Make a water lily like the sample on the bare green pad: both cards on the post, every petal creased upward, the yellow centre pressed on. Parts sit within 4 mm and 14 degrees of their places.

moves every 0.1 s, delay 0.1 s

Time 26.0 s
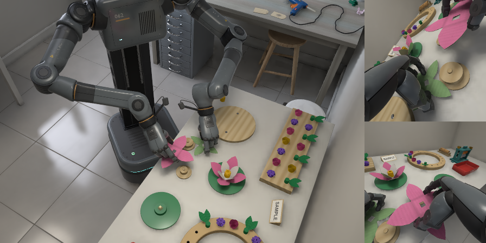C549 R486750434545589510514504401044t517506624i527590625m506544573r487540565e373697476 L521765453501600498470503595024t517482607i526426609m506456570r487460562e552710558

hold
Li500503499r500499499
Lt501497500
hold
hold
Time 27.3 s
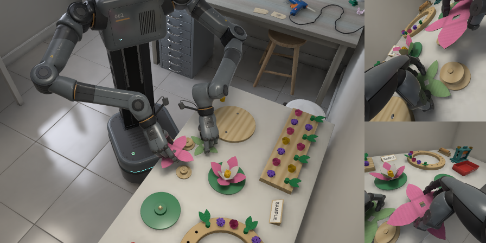C549 R486750434545589510514504401044t517506624i527590625m506544573r487540565e373697476 L521765453501600498470503595023t517481607i526427608m506456567r487458560e552710558

hold
hold
hold
hold
hold
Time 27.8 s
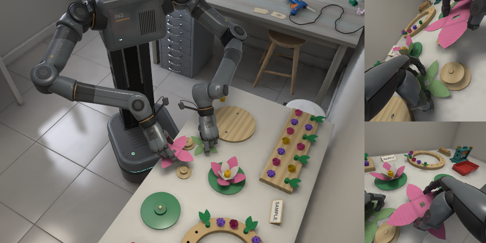C549 R486750434545589510514504401044t517506624i527590625m506544573r487540565e373697476 L521765453501600498470503595023t517481607i526427608m506456567r487458560e552710558

L500499500
L500497500
L500494499
L500492500
L500490500
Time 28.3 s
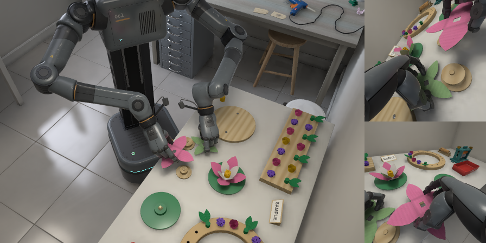C549 R486750434545589510514504401044t517506624i527590625m506544573r487540565e373697476 L521763453501600498470503595022t517480608i526427608m506456567r487458560e553709558

L500490500
L500489500
L500488500
L500486500
L500485500
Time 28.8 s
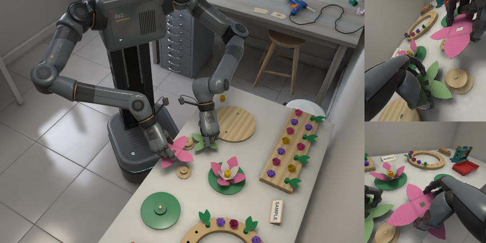C549 R486750434545589510514504401044t517506624i527590625m506544573r487540565e373697476 L521757453501600497470503595022t517480608i526427608m506456567r487458560e554706558

L500486500
L500488500
L500493500
hold
hold
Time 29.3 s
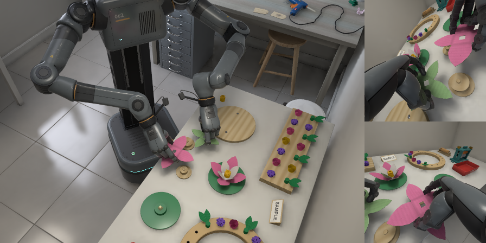C549 R486750434545589510514504401044t517506624i527590625m506544573r487540565e373697476 L521752453501600497470503595022t517480608i526427608m506456567r487458560e555704557

L503497504502498503500
R500500502 L507493508503497507500
R502500511499500501500 L511489513504496510500
R504501522 L514487516505494512500e507499515
R507503534499500502500 L516485518505494513500
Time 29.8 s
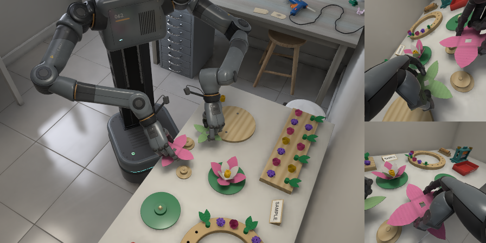C549 R487750439544589509514503401044t517506624i527590625m506544573r487540565e373698477 L525747458487599503464493593022t517480608i526427608m506456567r487458560e557703562

R508504540498500503500 L516486519506494514500
R507502535 L516485518506493514500
R505502525499500501500 L516485518506493514500
R502502513e503500499 L515486518506494514500
L515485518506494514500
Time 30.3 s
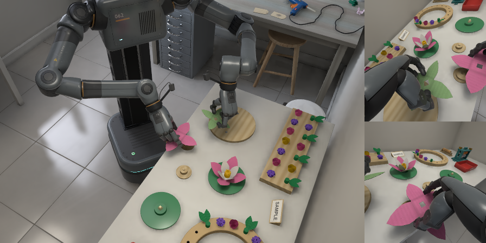C549 R490751455542591506514501401044t517506624i527590625m506544573r487540565e376702477 L532739469460591509458473587022t517480608i526427608m506456567r487458560e561701572

L515486518506494514500
L514487517506494513500
L511489513505496510500
L508493509503497507500
L504496504
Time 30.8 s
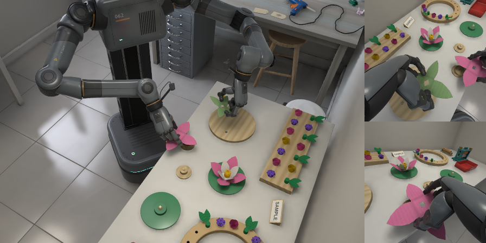C549 R490751455542591507514501401044t517506624i527590625m506544573r487540565e376701477 L538732477441580512458457580022t517480608i526427608m506456567r487458560e563700579

L501499502501500501500
hold
hold
B500500499
B500500489
B500500472
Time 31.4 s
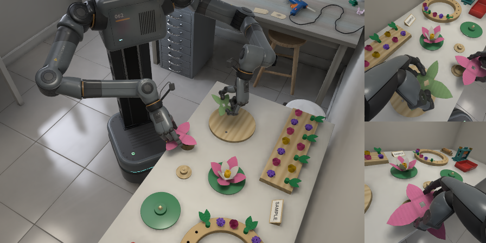C549 R490751454542591507514501401044t517506624i527590625m506544573r487540565e375701478 L538732477440579513458456579022t517480608i526427608m506456567r487458560e563700578

L498500499 B500500453
R497500499500500500500 L497500498 B500500445
L497500498 B500500447
B500500460
B500500479
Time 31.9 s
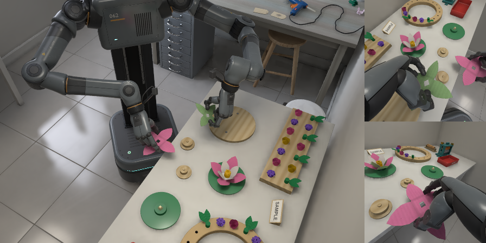C549 R465751447542591499496501400044t517506624i527590625m506544573r487540565e356701490 L517732460444579523472456585022t517480608i526427608m506456567r487458560e559700554

R503499501 L503500502 B504500496
B513500503
B525500503
B537500500
L500502496 B548500499
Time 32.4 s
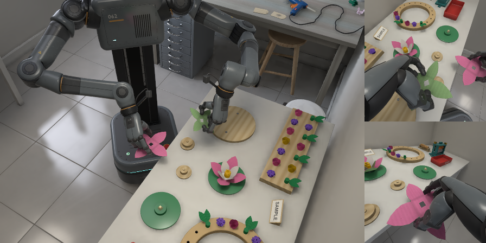C549 R465751440542591498494500400044t517506624i527590625m506544573r487540565e358701481 L517731453444579523474456586022t517480608i526427608m506456567r487458560e561700544

B555500498
R501501499 B560500498
B562500498
B562500498
B558500498
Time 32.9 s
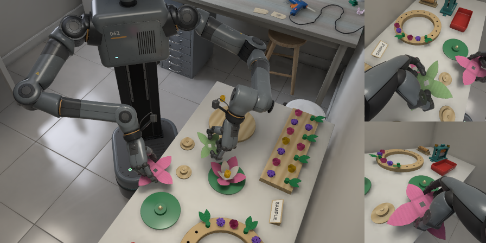C549 R471751408542591498494501400044t517506624i527590625m506544573r487540565e364701449 L523732421444579524475456586022t517480608i526427608m506456567r487458560e568700512

B552500498
B544500499
B534500499
B521500500
B509500500
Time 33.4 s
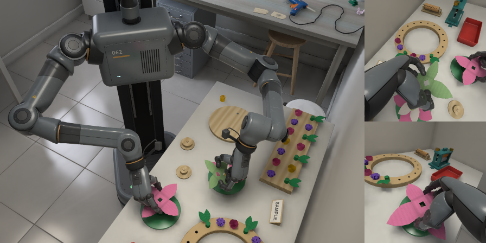C549 R476752383542591498494501400044t517506624i527590625m506544573r487540565e369701428 L528732396444579525475456586022t517480608i526427608m506456567r487458560e572700490

hold
hold
hold
hold
hold
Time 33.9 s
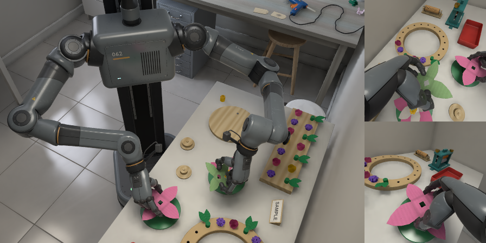C549 R476751383542591498494501400044t517506624i527590625m506544573r487540565e369701428 L528732395444579524475456586022t517480608i526427608m506456567r487458560e573700489

hold
hold
R499508501t500502500i500498500
R498517501t500503500i500497500m500500498r500501498
R498518501500499500500m500500497
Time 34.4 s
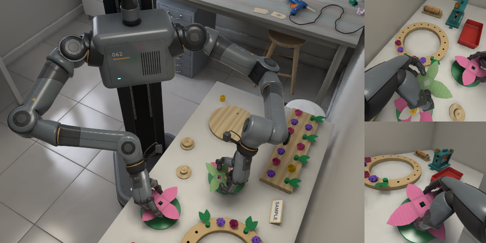C549 R476754383542591498494501400044t517507624i527589625m506544573r487540565e369703429 L528732395444579524475456586022t517480608i526427608m506456567r487458560e573700489

R499514501r500500497
R500512501t500503500i500497500m500500498r500500498
R500510500500501500500
R499506501500504500500m500500499
R499503503500508500500t500503500
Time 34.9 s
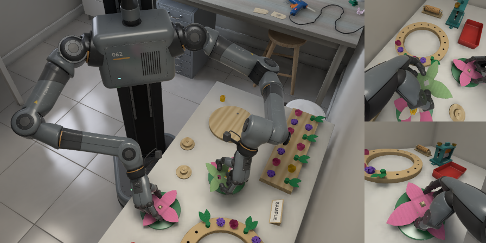C549 R475760383542591498493501400042t517507624i527588625m506544570r487541562e369706430 L528732395444579524475456586022t517480608i526427608m506456567r487458560e573700489

R499502505500512500500i500497500e508506499
R499502507500515500500
R498502508500517501500
R498502509500518501500
R499502509500518500500
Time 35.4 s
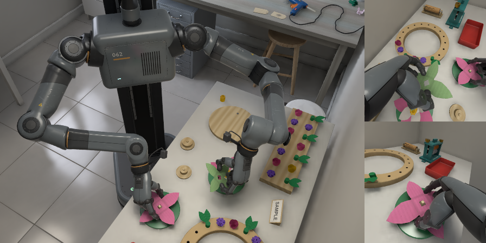C549 R475760385540591488469501405041t517509623i527590625m506544569r487541562e375712430 L528732395444579524475456586022t517480608i526427608m506456567r487458560e573700489

R499502509500518500500
R499502508500517500500e518510500
R499502508500518500500e519509500
R499501508500518501500
R499501508500516501500
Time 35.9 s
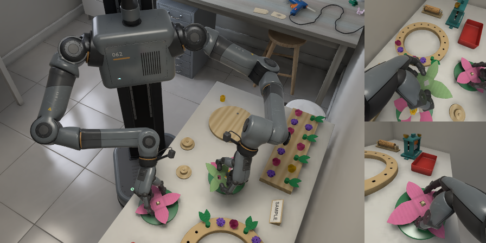C549 R474760389534591476440501420041t516509623i527589625m506544569r487541562e384717431 L528732395444579524475456586022t517480608i526427608m506456567r487458560e573700489

R499501505500504501500
R498501501500491500500
R498501499500488500500
R498501500500491500500t499502500
R499501500500495501500t499499500i500499500m500500501r500500501
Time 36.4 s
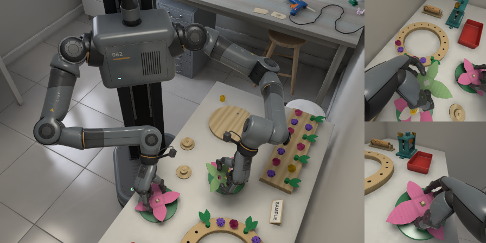C549 R473760390535591477443501418041t518509624i527588625m506544569r487541562e381717431 L528732395444579524475456586022t517480608i526427608m506456567r487458560e573700489

Rt499493500i501504500m500500504r500499503
Rt498489500i500507500m500500505r500499505
Rt498488500i501506500m500500504
Rt498489499
Rt498492499
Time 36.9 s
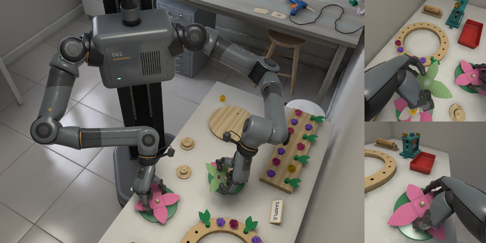C549 R473760390535591478445501417053t518500624i528594625m506544574r487540566e381717431 L528732395444579524475456586022t517480608i526427608m506456567r487458560e573700489

hold
hold
hold
R501489499e500494496 L497500499503499503500
R502478498499499498500t500503500i500498500e499491494 L494500498507498505500
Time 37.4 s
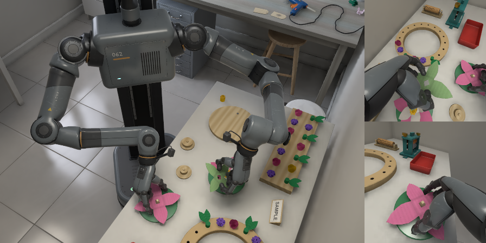C549 R473759390535591478445501416059t516494623i528595625m506544575r487540567e381716430 L528732395442578525475454585022t517480608i526427608m506456567r487458560e572700489

R504474497497498494500t501510501i500495500e494492497 L492500497510497508500
R506475497494497491500t501512500 L490500496513497510500
R508478497492495488500t500505500i499495500 L488500495514497511500
R508482498492495486500t500504500i500495500 L488501495514496511500
R508484498492495486500t500503500m500500499r500500499 L488501496514496511500
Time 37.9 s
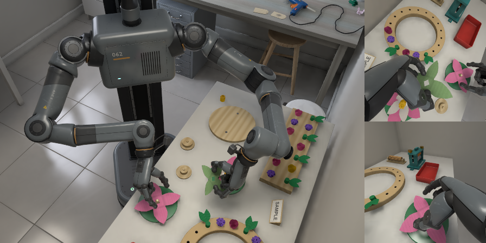C549 R478746388552580472451502413045t517504624i527588625m506544575r487540567e376714431 L522731393428558537481431570022t517480608i526427608m506456567r487458560e567703479

R508485497492495486500t500502500i500499500m500500501r500501500 L488501497514496511500
R508486498492494486500t500503500i500497500m500501500 L489501497514496511500
R508485499491494486500t500503500i500496500m500500498r500500498e487500506 L488501496513496511500
R507486499491495486500t500501500i500498500m500500499r500499500e489502507 L488501496513496511500
R507486500492495486500t500499500i500502500m500500501e491511513 L488501497514496511500
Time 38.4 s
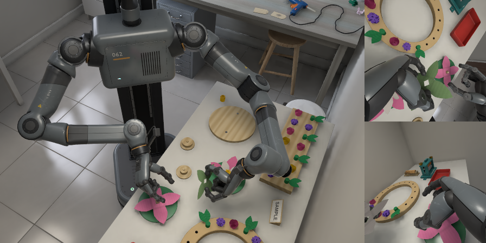C549 R483737387574559468460499408039t517508624i527583625m506544573r487540565e369715435 L515731391415530543494413549022t517480608i526427608m506456567r487458560e560706471

R506486501492494486500r500500501e492519519 L488501497514496511500
R506487501492494486500e494522522 L488502497514497512500
R505488503492495486500e497524524 L487502497514497512500
R504490505492495486500e498525526 L487501498514496511500
R504493506492495486500e501527529 L486500499514496511500
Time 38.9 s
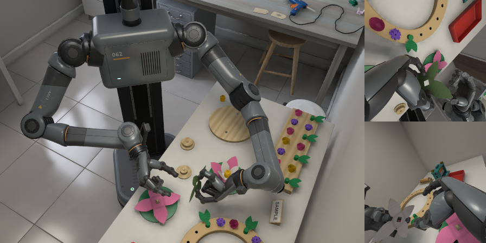C549 R487729389590532470469495405042t517507624i527586625m506544575r487540566e366726446 L508731390409498541513404524022t517480608i526427608m506456567r487458560e552710465

R505496507492495487500e506528531 L485500500514496511500
R505499507494496490500e508524527 L484500502513496511500
R504502506496497492500e507518521 L484500505513496511500
Re505510512 L486499505511497509500
L489499504508498506500
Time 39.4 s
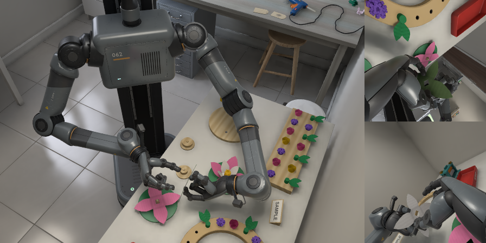C549 R489728392595514473474491404042t517507624i527586625m506544575r487540566e369737459 L499730390409470531532405502022t517480608i526427608m506456567r487458560e547717466

R500500500 L494499502
L498500501501500501500
hold
hold
R505503500501500501500e506504503
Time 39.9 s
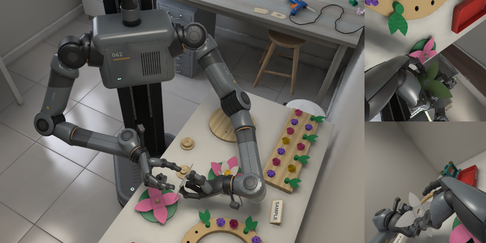C549 R489728392595514473474491404042t517507624i527586625m506544575r487540566e369737459 L498729391410467529534406499022t517480608i526427608m506456567r487458560e546718466

R510506499502499502500e513508505
R511506499502499502500e514508505
R509505499e512507504
R508504498e512507504
R508503498e512506504
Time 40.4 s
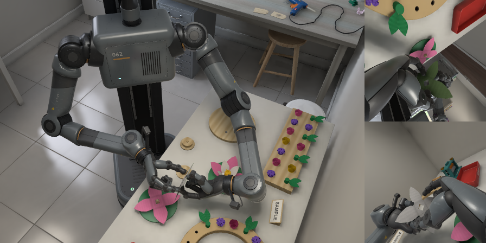C549 R494731391595517475476492403042t517507624i527586625m506544575r487540566e376741461 L498729391410467529534406499022t517480608i526427608m506456567r487458560e546718466

R505502499e507503502
Re502501501
R500500500
Rt500502500i500498500
Rt500507500i499492500
Rt500511500i499488500
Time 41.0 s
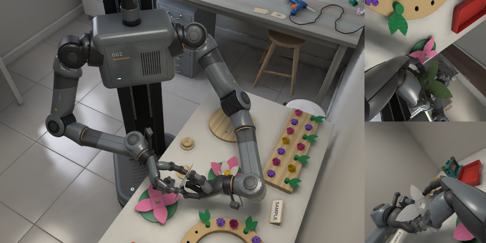C549 R496731391595517475476492403040t517508624i527585625m506544575r487540566e378742462 L498729391410467529534406499022t517480608i526427608m506456567r487458560e546718466

Rt500510500i499489500
Rt500508500i500495500
Rt500497500
Rt500497500m500500498r500500499
Rm500500497r500500498
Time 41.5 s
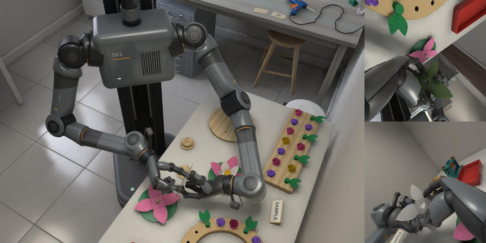C549 R496731391595517475476492403030t516513624i526575625m506544575r487540566e378742462 L498729391410467529534406499022t518480608i526427608m506456567r487458560e546718466

Rt501503499i500495499r500500497
Rm500500498
hold
Rt500502500
hold
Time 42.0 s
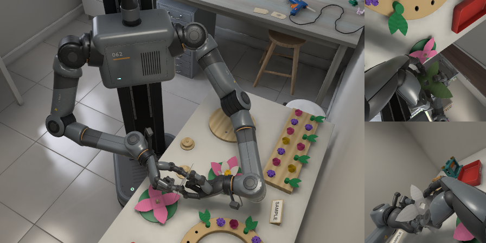C549 R496731391595517475476492403027t517515623i526572625m506544571r487540563e378742462 L498729391410467529534406499022t518480608i526427608m506456567r487458560e546718466

hold
Ri500497500
hold
hold
hold
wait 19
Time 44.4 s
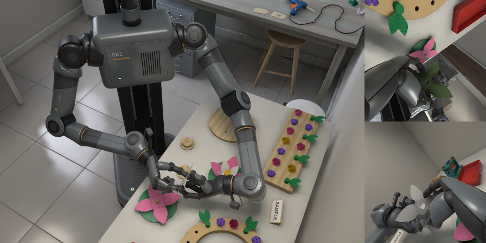C549 R496731391595517475476492403027t517515623i526572625m506544571r487540563e378742462 L498729391410467529534406499022t517480608i526427608m506456567r487458560e546718466

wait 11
Rt501503500i500496499
hold
hold
Rt500502500i500497500
hold
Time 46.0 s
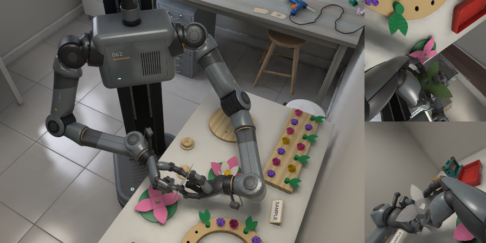C549 R496731391595517475476492403025t517516623i526571625m506544571r487540563e378742462 L498729391410467529534406499022t517480608i526427608m506456567r487458560e546718466

hold
hold
Rt501502500i500496500
hold
Rt500503500
Rt500503500i500496499
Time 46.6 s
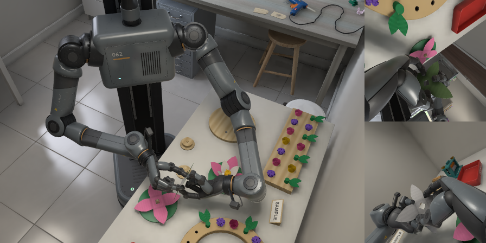C549 R496731391595517475476492403024t517517623i526570625m506544571r487540563e378742462 L498729391410467529534406499022t517480608i526427608m506456567r487458560e546718466

Rt500503500
hold
hold
hold
Rt500500499i500498500r500500501
